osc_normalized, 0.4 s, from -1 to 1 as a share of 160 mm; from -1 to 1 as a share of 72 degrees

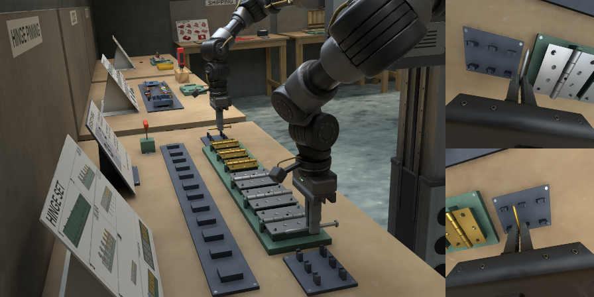R 403 -521 54, 1 0 -100, 6 -100 0, 5. L 349 320 56, 0 0 -100, 6 -100 0, 7. Base. Camera 652 1135 514, -14 -94 -31, -98 17 -6

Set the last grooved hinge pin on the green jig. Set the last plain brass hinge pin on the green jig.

[-0.168, 0.419, 0.021, 0.000, 0.000, 0.000, 1.00, -0.136, -0.594, 0.012, 0.000, 0.000, 0.000, 1.00, 0.000, 0.000, 0.000]
